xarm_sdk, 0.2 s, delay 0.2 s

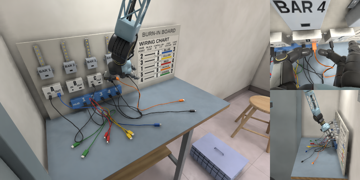R 855 302 167, 64 1 -77, 10 -99 6, 21, tips 0 -24 158, 30 112 167, 0 19 160, -30 109 170. Camera 147 392 505, 83 -22 -51, -27 -96 -3
arm.set_servo_cartesian([854.9, 301.8, 166.8, 175.6, -39.3, 8.3])
arm.set_gripper_position(115)
arm.move_thumb(0.0, -24.5, 157.8)
arm.move_index(30.3, 111.8, 167.3)
arm.move_middle(0.0, 19.4, 160.5)
arm.move_ring(-30.3, 108.8, 169.6)

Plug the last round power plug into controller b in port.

arm.set_servo_cartesian([819.4, 269.5, 180.4, 174.9, -40.3, -1.4])
arm.set_gripper_position(98)
arm.move_thumb(0.0, -21.9, 157.8)
arm.move_index(30.3, 124.0, 157.5)
arm.move_middle(0.0, 19.6, 160.3)
arm.move_ring(-30.3, 121.3, 159.7)
